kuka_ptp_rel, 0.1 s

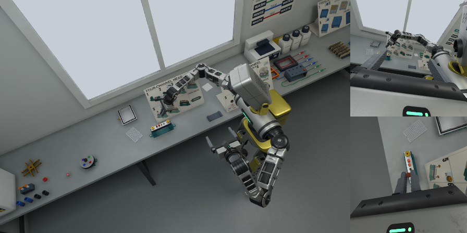R joints 62 70 -57 99 -112 70 27, 532 -394 220, 51 -1 -86, -1 -100 0, 11. L joints 71 38 -15 108 -56 82 -11, 346 97 559, -5 -97 -25, -100 5 3, 110. Torso joints 456. Base. Camera 621 593 1629, -10 -54 -83, -91 39 -15

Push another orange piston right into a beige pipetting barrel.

R: PTP_REL {A1 -1.40, A2 -0.16, A3 -0.58, A4 -0.23, A5 -0.97, A6 -1.80, A7 0.49}
R: GRIP(0.3)
